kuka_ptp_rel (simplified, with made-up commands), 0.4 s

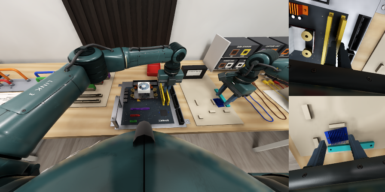R joints 76 77 -79 105 -94 89 -70, 412 -400 48, 0 0 -100, 99 15 0, 51. L joints 89 -10 -94 60 91 -86 -108, 471 -122 45, 0 0 -100, 3 -100 0, 6. Torso joints 285. Base. Head 0 50. Camera 105 0 429, 64 0 -76, 0 -100 0

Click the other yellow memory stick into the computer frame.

R: PTP_REL {A1 2.76, A2 -0.05, A3 -2.90, A4 -0.27, A5 0.62, A6 -0.31, A7 -0.09}
L: PTP_REL {A1 -0.12, A2 -0.41, A3 -1.83, A4 -0.81, A5 0.97, A6 1.53, A7 -0.43}
L: GRIP(0.0)
SET_torso({t1 -2.4})
